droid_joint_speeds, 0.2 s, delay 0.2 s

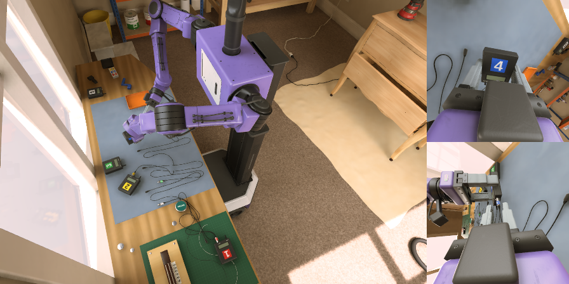R joints 94 70 33 132 -64 36 -16, 409 -147 881, 67 61 -43, 17 -69 -71, 23. L joints 108 0 39 90 -45 -15 74, 487 -83 856, 12 -49 -87, 22 -84 50, 64. Torso joints 792. Base. Camera 445 710 1860, -25 -51 -82, -92 38 5

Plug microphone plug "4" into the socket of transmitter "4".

[0.14, 0.45, -0.12, 0.07, -0.21, -0.38, 0.18, 0.76, 0.08, -0.08, -0.06, 0.03, 0.01, 0.06, 0.09, 0.42, 0.000, 0.000, 0.000, 0.00]
